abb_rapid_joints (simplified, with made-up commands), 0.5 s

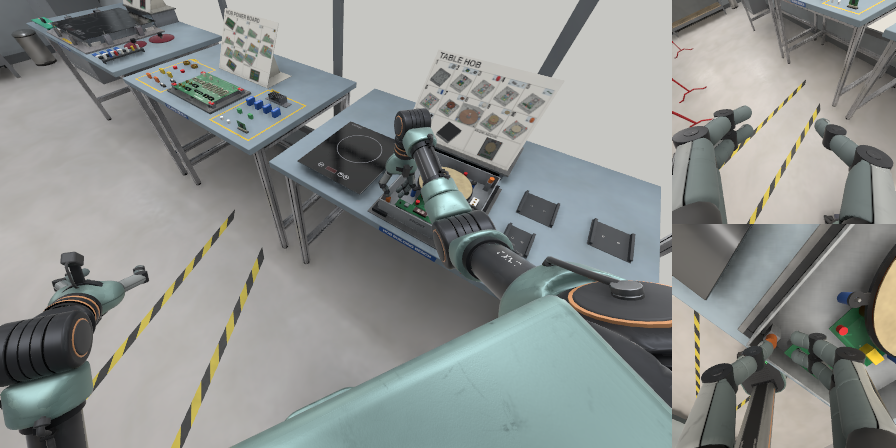R joints 42 22 62 17 -105 94, 599 -423 944, 0 0 -100, -25 -97 0, 19, tips 0 -21 148, 12 15 146, -12 16 146. L joints -6 15 138 0 -79 91, 511 293 1064, 80 13 -59, -2 -97 -24, 69, tips 0 43 146, 12 -43 147, -12 -43 146. Torso joints 782. Base. Head -22 52. Camera 124 -30 1536, 57 -23 -79, -37 -93 0
T_ROB_R: MoveAbsJ [41.5,21.8,61.7,16.9,-104.5,94.2], v10, fine, tool0;
T_ROB_R: g_MoveTo 19.3;
T_ROB_R: Set_thumb [0.0,-20.9,147.7];
T_ROB_R: Set_index [11.5,15.4,146.0];
T_ROB_R: Set_middle [-11.5,15.6,146.4];
T_ROB_L: MoveAbsJ [-5.8,14.9,138.2,0.4,-79.4,90.8], v10, fine, tool0;
T_ROB_L: g_MoveTo 69.3;
T_ROB_L: Set_thumb [0.0,43.5,145.8];
T_ROB_L: Set_index [11.5,-43.2,146.6];
T_ROB_L: Set_middle [-11.5,-42.7,146.5];
Set_torso [781.8];
Set_base [0.0,0.0,0.0];
Set_head [-22.0,52.0];

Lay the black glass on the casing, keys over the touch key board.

T_ROB_R: MoveAbsJ [41.6,22.0,62.8,16.8,-105.7,94.5], v20, fine, tool0;
T_ROB_R: g_MoveTo 32.7;
T_ROB_R: Set_thumb [0.0,-29.2,145.0];
T_ROB_R: Set_index [11.5,28.4,146.0];
T_ROB_R: Set_middle [-11.5,28.6,146.4];
T_ROB_L: MoveAbsJ [-6.0,15.0,138.2,0.5,-79.3,91.0], v10, fine, tool0;
T_ROB_L: g_MoveTo 69.8;
T_ROB_L: Set_thumb [0.0,43.7,145.8];
T_ROB_L: Set_index [11.5,-43.8,146.6];
T_ROB_L: Set_middle [-11.5,-43.0,146.5];
Set_base [0.0,0.2,0.0];
